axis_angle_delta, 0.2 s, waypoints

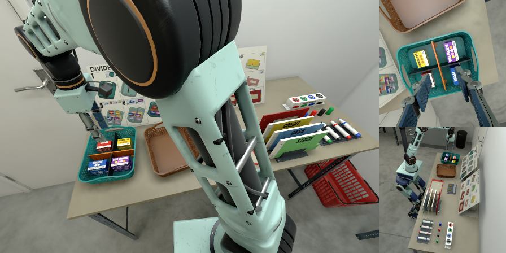R 369 391 203, 0 1 -100, -100 -9 0, 49. Base. Camera -2 128 615, 66 -6 -75, -9 -100 0

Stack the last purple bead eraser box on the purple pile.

position: 0.7 0.5 1.6; rotation: -0.84 0.42 0.34 0.1
base: 0.0 0.0 0.0
